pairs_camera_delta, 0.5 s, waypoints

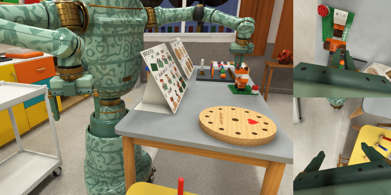R -213 54 603, 1 93 36, 99 -5 11, 110. L 519 -188 1114, 5 84 54, -98 -6 18, 14. Base. Camera 1110, -1 -94 -35

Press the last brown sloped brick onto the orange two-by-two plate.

R: position x=+0 y=+0 z=+0 | L: position x=-2 y=+1 z=+0 rotation rx=-0.1 ry=+0.0 rz=+0.0 grip=-14 | base forward=+0 left=+0 turn_left=+0.0
